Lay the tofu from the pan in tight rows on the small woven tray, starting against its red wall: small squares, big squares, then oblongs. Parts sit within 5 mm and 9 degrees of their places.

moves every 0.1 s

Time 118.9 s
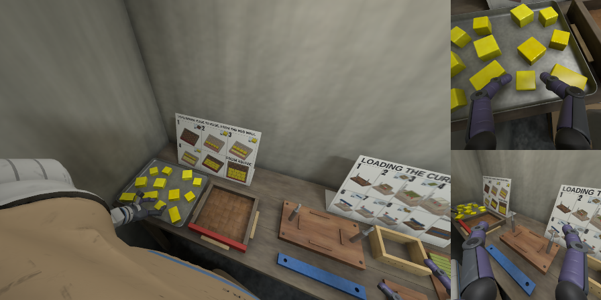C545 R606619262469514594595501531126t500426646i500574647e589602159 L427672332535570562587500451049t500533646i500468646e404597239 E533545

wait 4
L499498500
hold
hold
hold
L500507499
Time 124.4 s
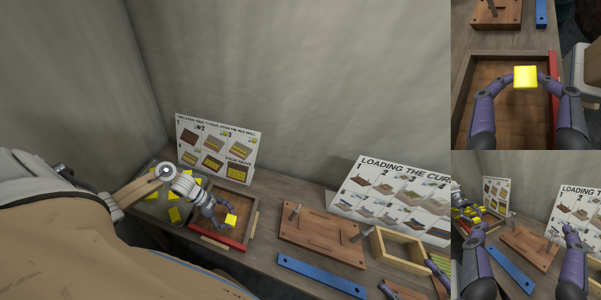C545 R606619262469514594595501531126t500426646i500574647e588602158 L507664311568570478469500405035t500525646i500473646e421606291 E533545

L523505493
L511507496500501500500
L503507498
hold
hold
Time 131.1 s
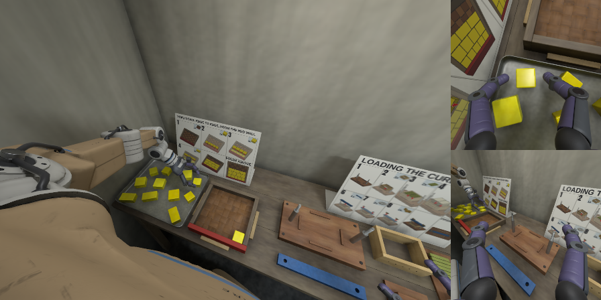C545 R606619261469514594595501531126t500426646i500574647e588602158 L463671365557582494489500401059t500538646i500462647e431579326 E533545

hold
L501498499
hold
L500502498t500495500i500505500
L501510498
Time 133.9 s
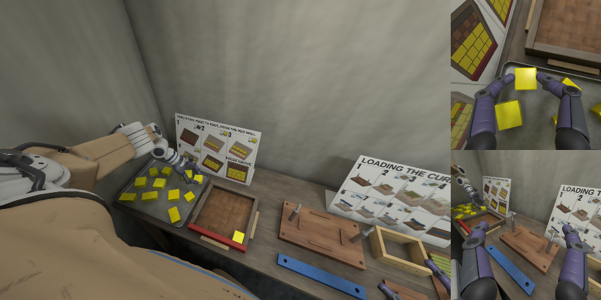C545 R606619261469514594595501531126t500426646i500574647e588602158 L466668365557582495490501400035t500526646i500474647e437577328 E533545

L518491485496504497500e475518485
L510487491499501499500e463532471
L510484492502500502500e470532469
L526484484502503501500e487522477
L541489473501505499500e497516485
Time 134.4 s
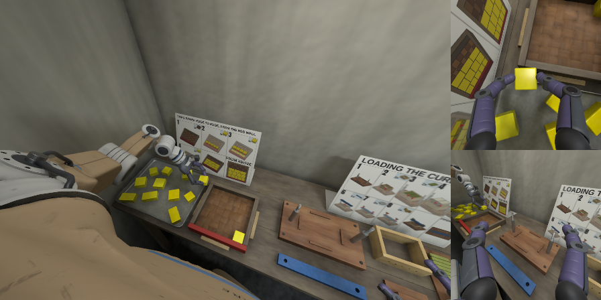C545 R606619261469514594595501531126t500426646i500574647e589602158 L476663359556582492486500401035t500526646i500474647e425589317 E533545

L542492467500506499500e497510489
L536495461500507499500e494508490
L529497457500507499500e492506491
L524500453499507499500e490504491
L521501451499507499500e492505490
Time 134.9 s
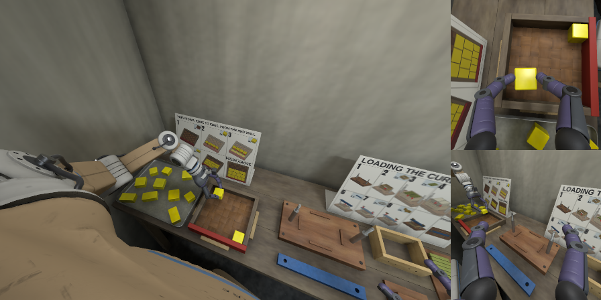C545 R606619261469514594595501531126t500426646i500574647e588602158 L494661339555582485474500403035t500526646i500474647e421593311 E533545

L519502450500507499500
L518503450500506499500
L516508453499504499500
L514513459499503499500
L510520472
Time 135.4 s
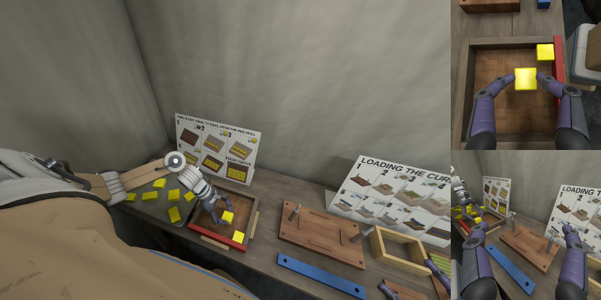C545 R606619262469514594595501531126t500426646i500574647e588602158 L503666315554582480466500406035t500526646i500474647e420600302 E533545

L506524486
L505520493
L505512494
L503505495
hold
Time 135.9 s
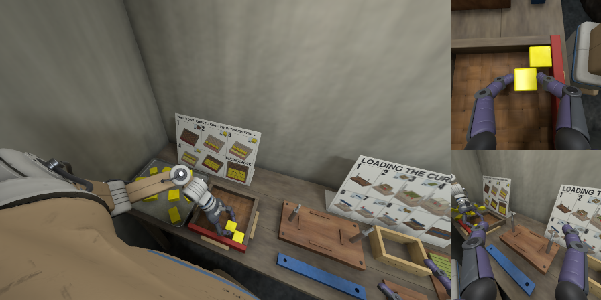C545 R606619262469514594595501531126t500426646i500574647e588602159 L506674310554582479465500406035t500525645i500474647e423603298 E533545

L499500499
hold
L499499500
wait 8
L499499500499500501500t500496499i500508498
L500499500496500502500t500499500i500501500
L500498501490500504500t500502500i500498500
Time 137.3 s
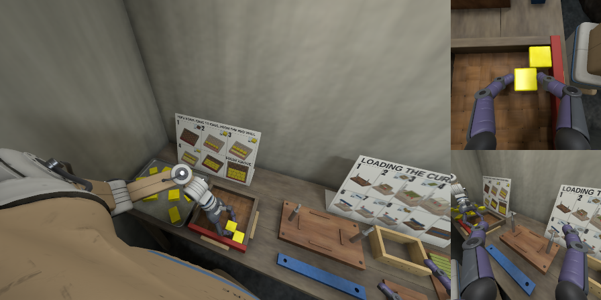C545 R606619262469514594595501531126t500426646i500574647e588602159 L507674310553582478465497406036t500526646i500474647e424603300 E533545

L499496502485500506500t500503500i500496500
L499494502482500507500t500503500i500497500e528487528
L499494501482500507500e528483530
L497494498486500506500t500501500e523485523
L496495494490500504500t500501500e513491513
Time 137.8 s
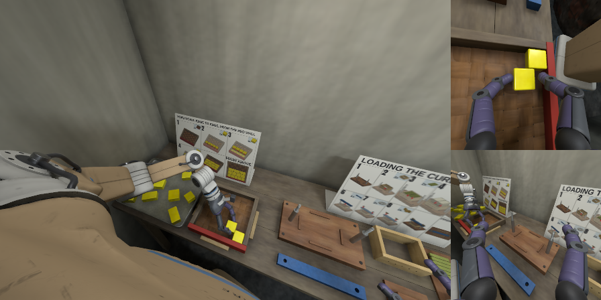C545 R606619262469514594595501531126t500426646i500574647e588602158 L506672309544577455467467411044t500530646i500469647e436597311 E533545

L494497490495500502500e502497504
L493498488e494501500
L494498489e491500498
L496499492e494500500
L497499494e496499501
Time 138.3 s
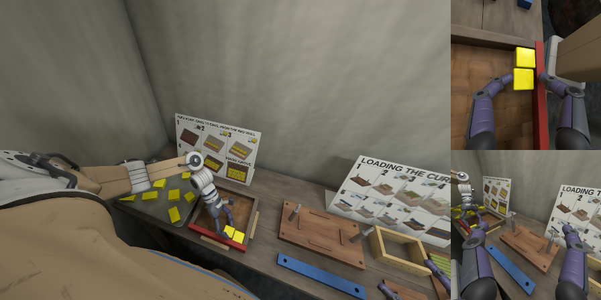C545 R606619262469514594595501531126t500426646i500574647e588602158 L504671305543576452468463413044t500530646i500469647e434597312 E533545

Le498499502
hold
L499499499
Lt500501500
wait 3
L498499500
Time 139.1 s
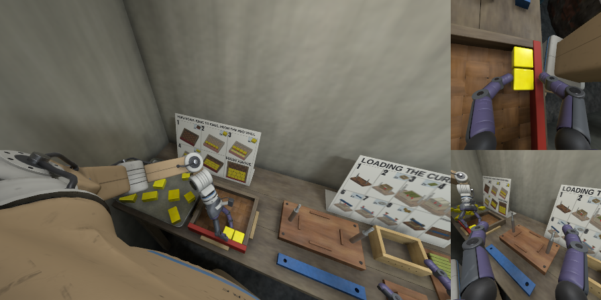C545 R606619262469514594595501531126t500426646i500574647e588602158 L503671304543576452468463413045t500531646i500469647e433596312 E533545

hold
hold
L499499499
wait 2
L497490505t500503501i500497500e498493508
L493482511e492487512
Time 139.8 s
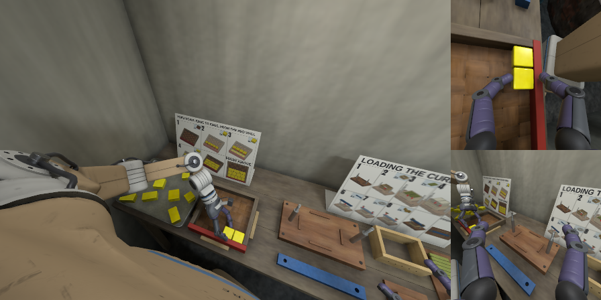C545 R606619262469514594595501531126t500426646i500574647e588602158 L503670305543576452468463413046t500532646i500469647e432595313 E533545

L482483519501496498500t500502500e478484510
L471489523502491497500e463484503
L468493523504487496500
L471495519505485495500
L474496517506483495500
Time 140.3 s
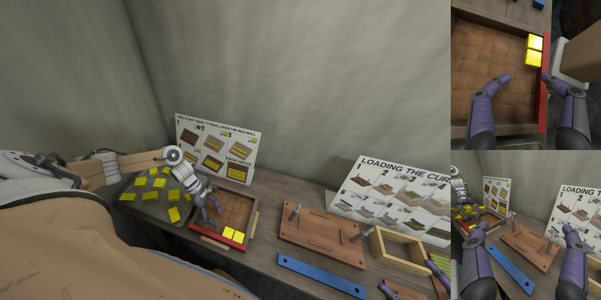C545 R606619261469514594595501531126t500426646i500574647e588602158 L491665316554576464482469407051t500534646i500467647e414588312 E533545

L475497517507483495500
L475497517507483495500
L475498517508483495500
L475499517508483496500
L475500517508483497500
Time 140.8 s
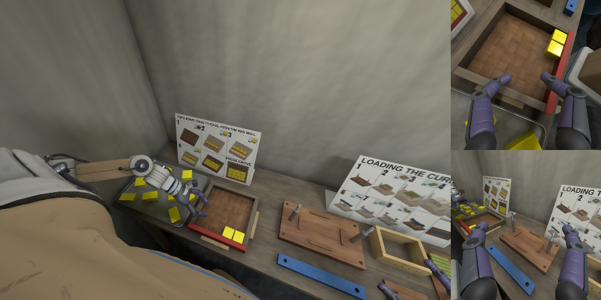C545 R606619262469514594595501531126t500426646i500574647e589602158 L478664326566575492509482402051t500534646i500467647e395582302 E533545

L476501517508483497500
L475502517508483497500
L476503517509483498500
L475504518509483499500
L474504519508485499500
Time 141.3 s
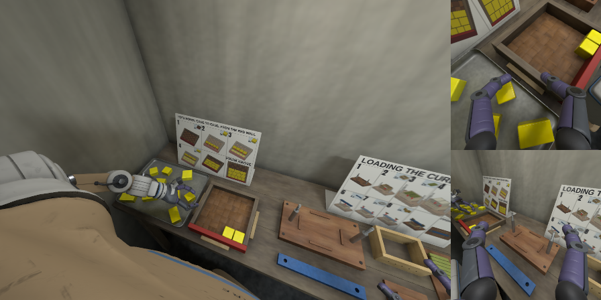C545 R606619262469514594595501531126t500426646i500574647e589602159 L465666337567571523538495408051t500534646i500467647e387579292 E533545

L473506520506488500500
L482511516504492500500
L493514510
L499509505
L500503501
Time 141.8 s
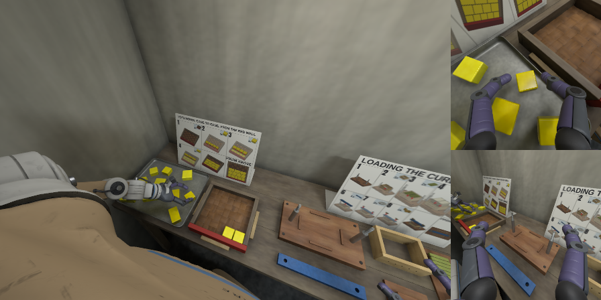C545 R606619262469514594595501531126t500426646i500574647e589602159 L458671345564569535549500413051t500534646i500467647e388582288 E533545

hold
hold
L499504498
L499509498
L499508499
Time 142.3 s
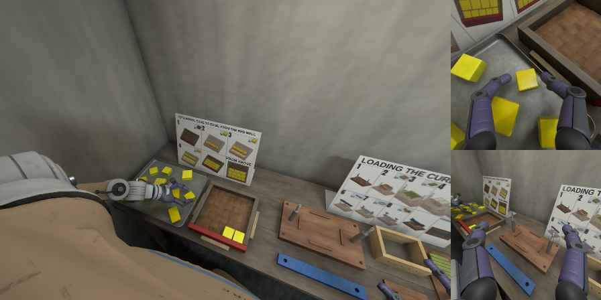C545 R606619262469514594595501531126t500426646i500574647e589602159 L457673344563569535549500413051t500534646i500467647e389584288 E533545

L498504502
L497501504
L496499505
L497498504
L498499502
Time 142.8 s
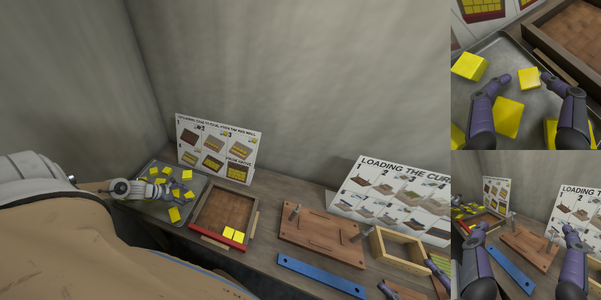C545 R606619262469514594595501531126t500426646i500574647e589602159 L456675347563569535549500413051t500534646i500467647e390585289 E533545

L500500499
L502502496
L502505496
L501507497
L500504499
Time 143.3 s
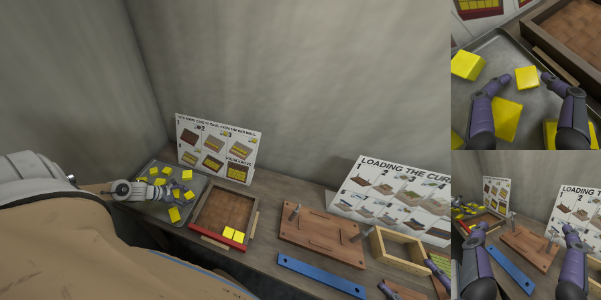C545 R606619262469514594595501531126t500426646i500574647e589602159 L457677346563569535549500413051t500534646i500467647e392587289 E533545

hold
L499499499
hold
Lt500495500i500505500
hold
Lt500495500i500505500
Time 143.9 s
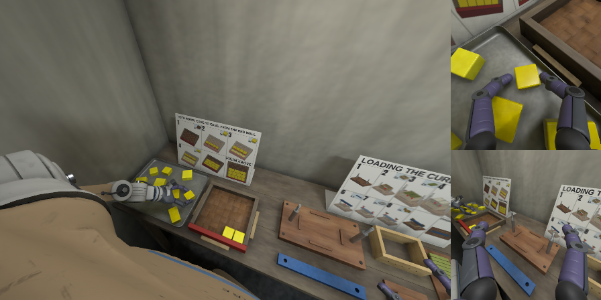C545 R606619262469514594595501531126t500426646i500574647e589602159 L456678346563569535549500413044t500530646i500470647e392587289 E533545

Lt500495500i500506500
Lt500495500i500506500
Lt500499500i500501500
Lt500497499i500506498
Lt500493498i500511497
Lt500491497i500514495
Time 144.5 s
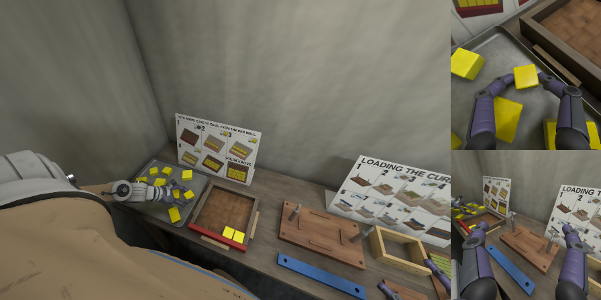C545 R606619262469514594595501531126t500426646i500574647e589602159 L456678346563569535549500413037t500527646i500474647e392587288 E533545

Li500513496
Lt500491498i500514496
hold
hold
L500487499
L501475498500501500500
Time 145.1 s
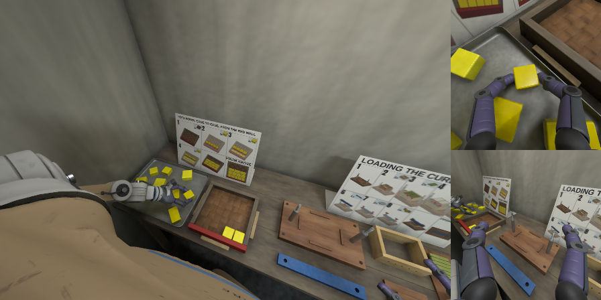C545 R606619262469514594595501531126t500426646i500574647e589602159 L456676346563569535549500413036t500527646i500474646e391586288 E533545

L508469493500505500500
L516469487500510500500
L519478484500515500500
L518489484500518500500
L518494485500520499500
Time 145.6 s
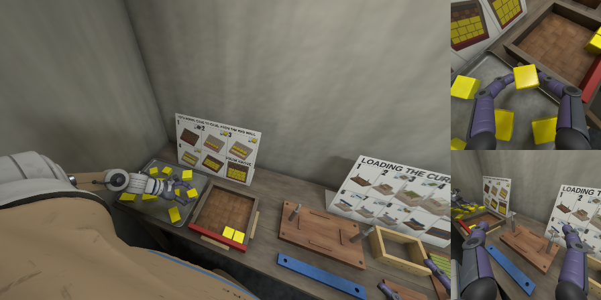C545 R606619262469514594595501531126t500426646i500574647e589602159 L464664340568569522531500405036t500527646i500474646e387578293 E533545

L519495485500520499500
L518496485500520500500
L518496484500520500500
L519497484499520500500
L520497485499519500500
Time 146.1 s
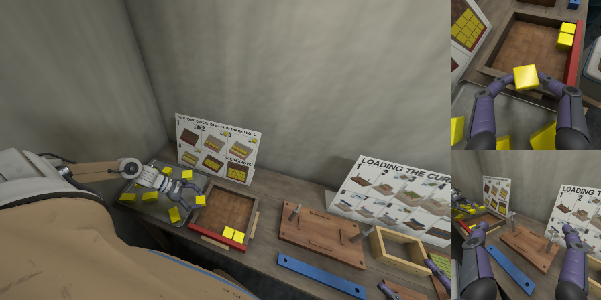C545 R606619262469514594595501531126t500426646i500574647e589602158 L473663332572569500499500400036t500527646i500474646e393580301 E533545

L520498485500519500500
L519499485500520500500
L519500484500520500500
L521501483500519501500
L526506480500516501500
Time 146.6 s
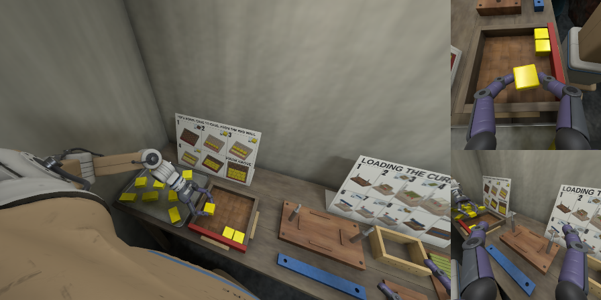C545 R606619262469514594595501531126t500426646i500574647e588602158 L484663323567569473462500408036t500527646i500474646e405584309 E533545

L529512477499513501500
L522521481
L513525489500502500500
L507521492
L506513494
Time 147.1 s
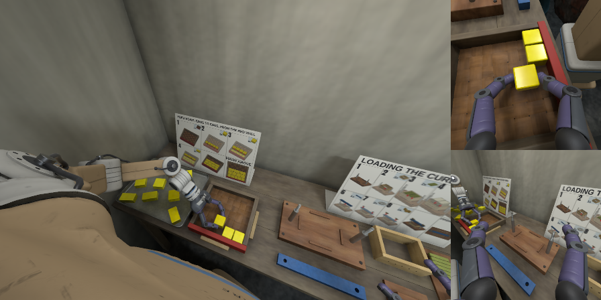C545 R606619262469514594595501531126t500426646i500574647e588602158 L494674315563569464451499413036t500527646i500474646e418592311 E533545

L503505495
L501500498
hold
hold
L499499499499500501500t500495499i500507499
L499499500497500502500t500499500i500501500
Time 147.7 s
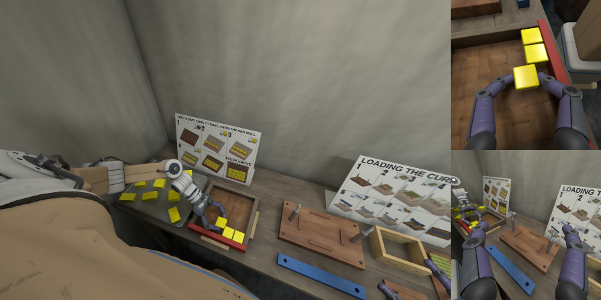C545 R606619262469514594595501531126t500426646i500574647e588602158 L495675314563569464451499413036t500527646i500474646e419593311 E533545

L499497501492500504500t500502500i500498500
L499495501488500507500t500504500i500496500
L499493501486500509500
L498492500486500509500
L498492497488500507500
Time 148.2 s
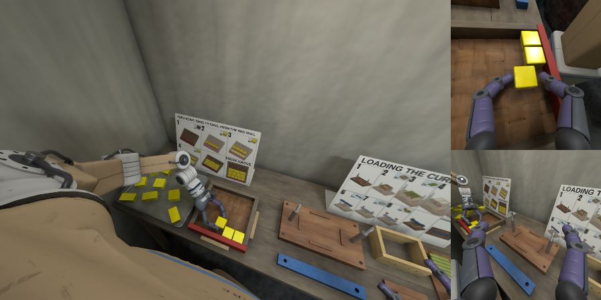C545 R606619262469514594595501531126t500426646i500574647e588602158 L495673314555567450453476415044t500531646i500470647e431591317 E533545

L497494493491500505500
L495497488
L495498487
L495498488
L496498491
